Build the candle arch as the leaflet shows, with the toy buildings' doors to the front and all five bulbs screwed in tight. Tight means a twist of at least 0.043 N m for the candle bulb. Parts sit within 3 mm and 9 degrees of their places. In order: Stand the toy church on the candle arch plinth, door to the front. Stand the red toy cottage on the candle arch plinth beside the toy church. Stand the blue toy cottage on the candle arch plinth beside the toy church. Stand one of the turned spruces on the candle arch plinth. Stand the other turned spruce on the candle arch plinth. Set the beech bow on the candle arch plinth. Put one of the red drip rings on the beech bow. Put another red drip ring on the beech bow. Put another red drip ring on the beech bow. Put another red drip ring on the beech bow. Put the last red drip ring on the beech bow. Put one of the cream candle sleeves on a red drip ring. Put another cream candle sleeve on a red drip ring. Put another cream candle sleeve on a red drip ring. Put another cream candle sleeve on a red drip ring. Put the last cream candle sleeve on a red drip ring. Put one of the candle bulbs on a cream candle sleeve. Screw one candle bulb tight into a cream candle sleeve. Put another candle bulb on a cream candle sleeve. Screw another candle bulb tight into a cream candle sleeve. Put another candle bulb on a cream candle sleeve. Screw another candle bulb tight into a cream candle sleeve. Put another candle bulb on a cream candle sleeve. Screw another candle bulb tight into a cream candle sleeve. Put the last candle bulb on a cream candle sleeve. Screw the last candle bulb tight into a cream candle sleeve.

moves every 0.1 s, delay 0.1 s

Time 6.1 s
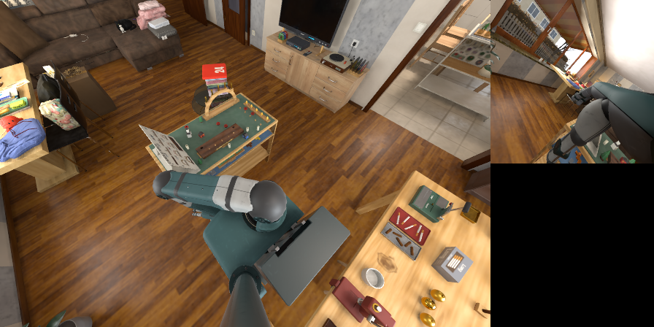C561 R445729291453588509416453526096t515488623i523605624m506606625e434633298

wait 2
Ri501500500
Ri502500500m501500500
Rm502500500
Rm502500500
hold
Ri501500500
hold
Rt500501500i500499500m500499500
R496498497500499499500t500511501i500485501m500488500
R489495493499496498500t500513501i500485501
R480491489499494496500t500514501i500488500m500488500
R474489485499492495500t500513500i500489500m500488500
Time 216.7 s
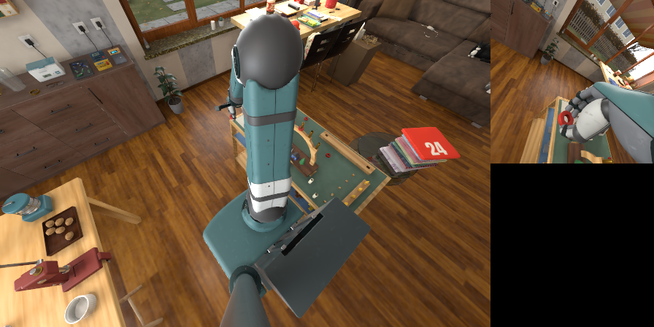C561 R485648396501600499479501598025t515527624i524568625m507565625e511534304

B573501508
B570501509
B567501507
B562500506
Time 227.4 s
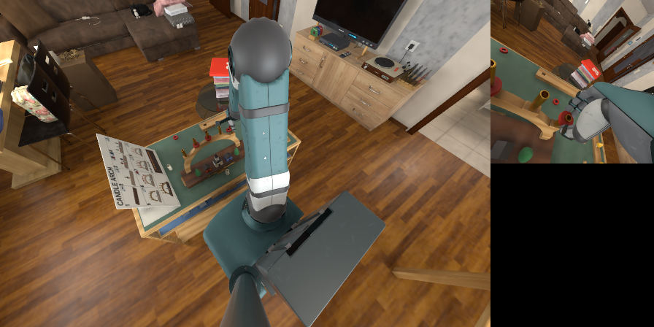C561 R483662391501600498476502597025t515527624i524568625m507566625e506537314

R500506500
R500506500
R500506500
R500506500
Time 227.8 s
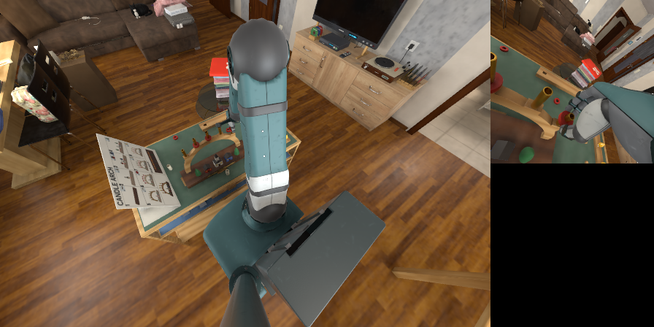C561 R483664391501600498476502597025t515527624i524568625m507566625e505538316

R500506500
R500506500
R500506500
R500506500
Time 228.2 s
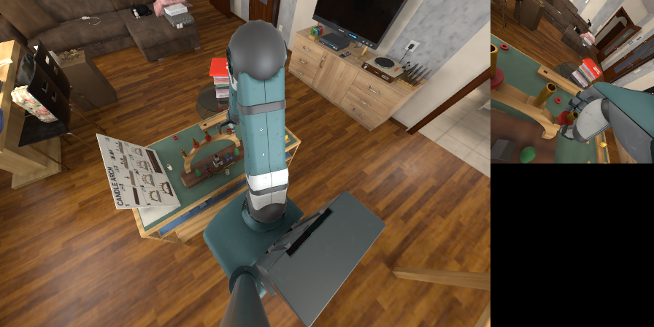C561 R483667391501600499476502597025t515527624i524568625m507566625e505539318

R500505500
R500505500
R500506500
R500506500
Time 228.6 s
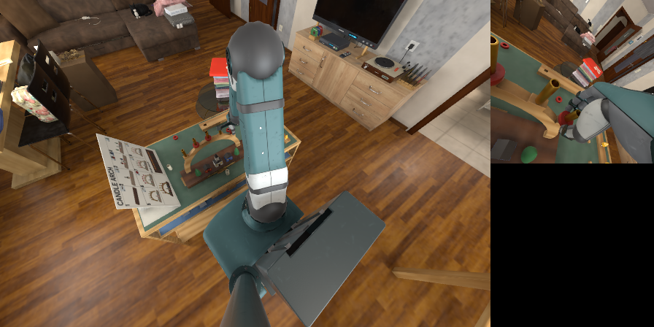C561 R483669391501600499476502597025t515527624i524568625m507566625e504540320

R500505500
hold
hold
hold
hold
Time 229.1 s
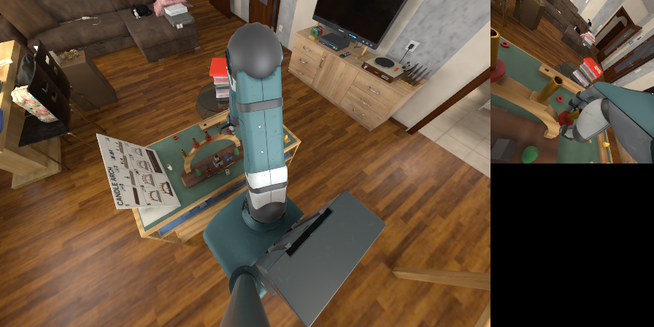C561 R483670391501600499476501597025t515527624i524568625m507565625e504541321

hold
Rt501505499i499497499m500498499
Rt500499500i500499500m500499500
Rt500498500i500502500m500502500
Rt500496500i500505500m500505500
Rt500495500i500506500m500507500
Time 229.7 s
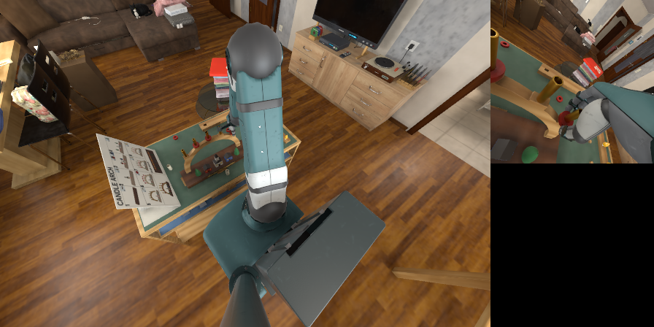C561 R483670391501600499476502597027t515525624i524568625m507566625e504541321

Ri500503500m500506500
Rt500498500
hold
Rt501500500
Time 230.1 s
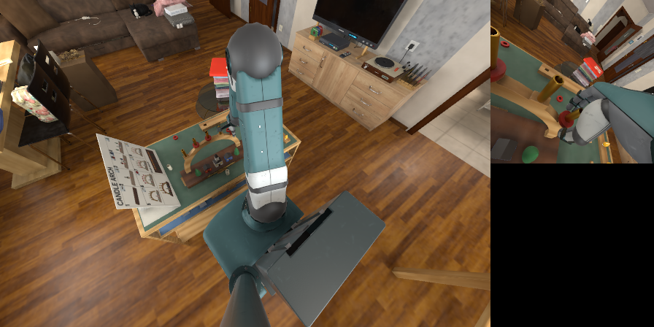C561 R483671391501600498476502597038t514520624i524573625m507573625e504541321

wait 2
R500487500t500503500i499499500m499499500
R500474500t500507499i499497499m499497499
R500465499t500502500i500499500m500499500
R500465500t500505499i500497500m500498500
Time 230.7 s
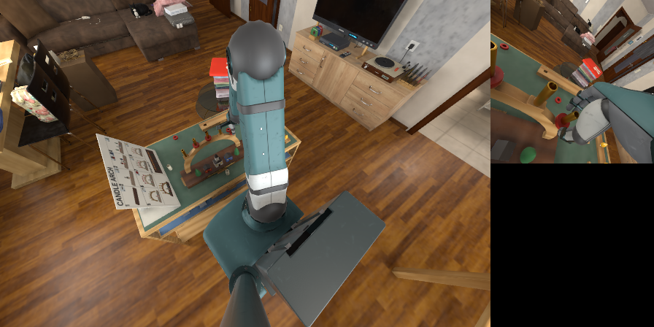C561 R483666391501600499476501597034t515523624i524572625m506572625e505539317

R499470503t500497501i500500501m500500501
R499478506
R497487512i500501500
R495494518t500499500
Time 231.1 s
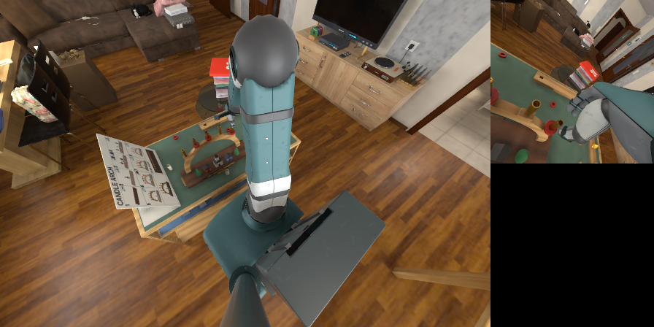C561 R483653392501600499476501597033t515523625i524571626m506572625e507535308

R493504524
R493512527
R492524530501500500500
R491534532
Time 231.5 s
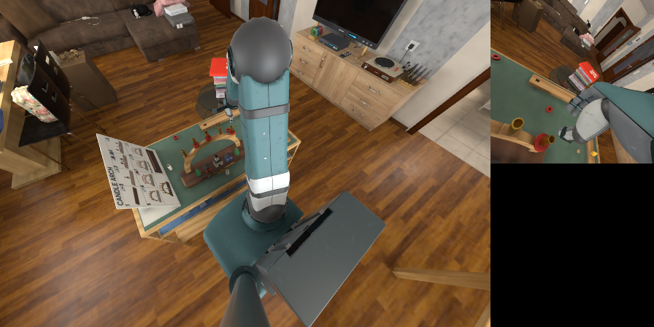C561 R481654401501600498476502597034t515522625i524571625m506572625e505538315

R491542532
R491546531
R491548530
R492549530
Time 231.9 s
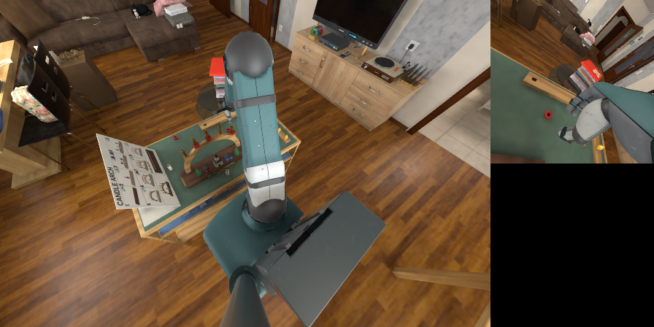C561 R477670414501600498476502597034t515522625i524571625m506572625e501550332

R492546528502500501500
R493542526
R494536522
R495530519
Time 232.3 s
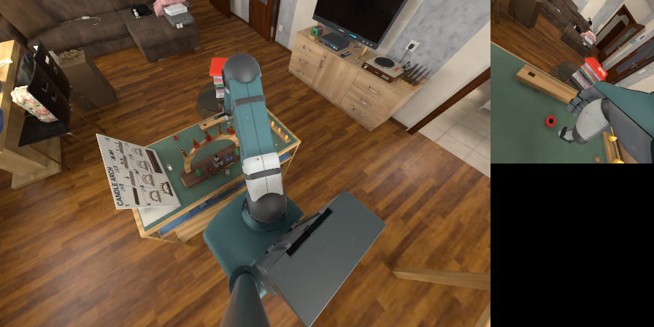C561 R474689425500600499476501597034t515522625i524571625m506572625e497566346

R496523514
R498516510
R499509505
R500503502
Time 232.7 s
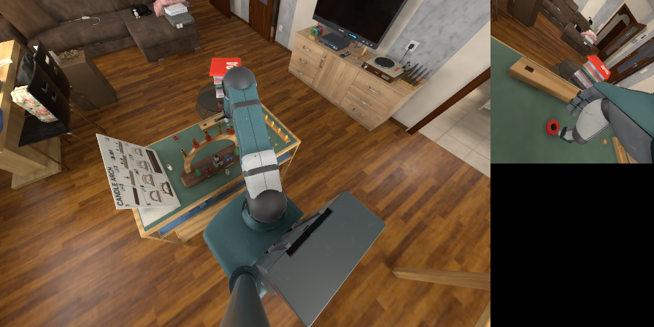C561 R472699432500600499476501597034t515522625i524571625m506572625e496577352

hold
hold
hold
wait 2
R498507504
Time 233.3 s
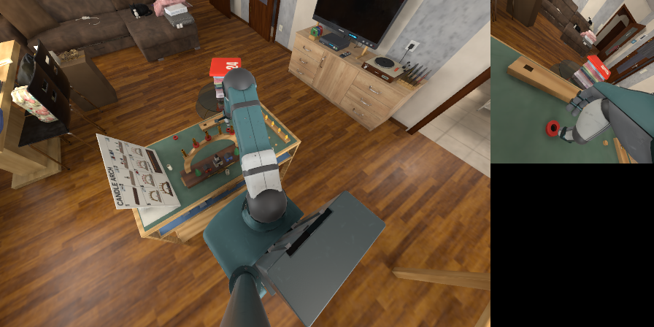C561 R472700432500600500476500597034t515522625i524571625m506572625e496577352

R497514508
R496518510
R496516509
R497514506
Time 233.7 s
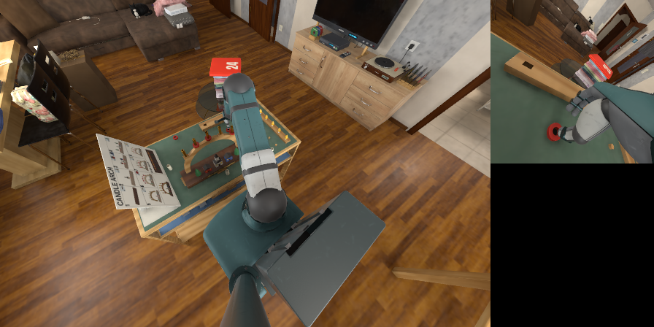C561 R471705435500600500476500597034t515522625i524571625m506572625e495582354

R499511503
R500510501
R500509501
R499506504
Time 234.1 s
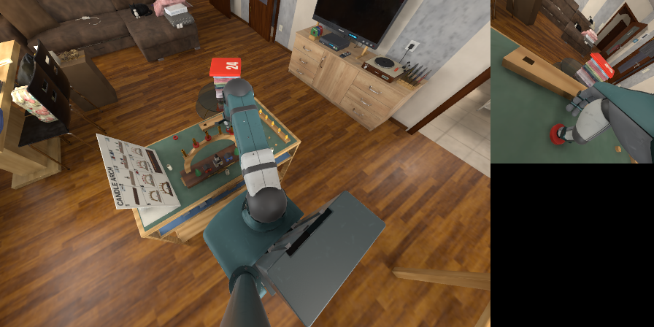C561 R470710437500600500476500597034t515522625i524571625m506572625e494588356

R498502507
R497500509
R497500509
R498500509
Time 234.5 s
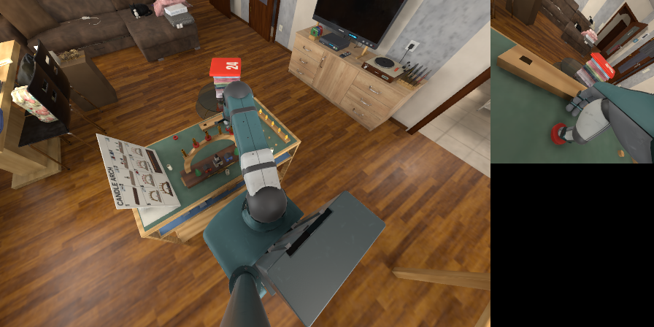C561 R469711439500600500476500597034t515522625i524571625m506572625e494591357

R498499508
R499495504
R500491498
R503491488
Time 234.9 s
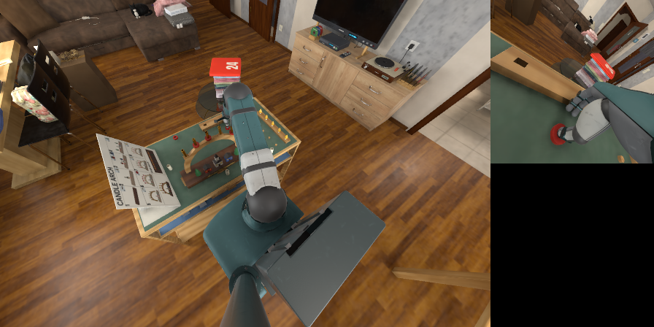C561 R469710442500600500476500597034t515522625i524571625m506571625e494592357

R506495479
R505499482
hold
hold
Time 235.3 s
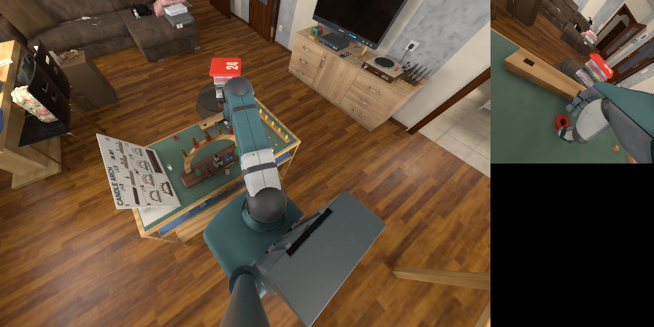C561 R470708436500600500476500597034t515522625i524571625m506571625e494586356

hold
hold
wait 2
R500505500499500499500t500497500i500503500m500503500
R500510500
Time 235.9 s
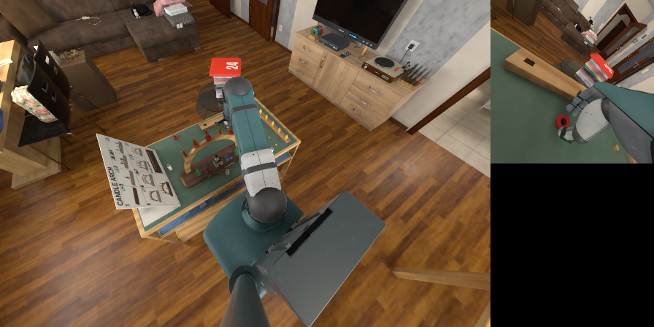C561 R470708436500600500476500597034t515522625i524571625m506572625e494586356

R499511501499500500500t500498500i500502500
R499509501
hold
R501502499
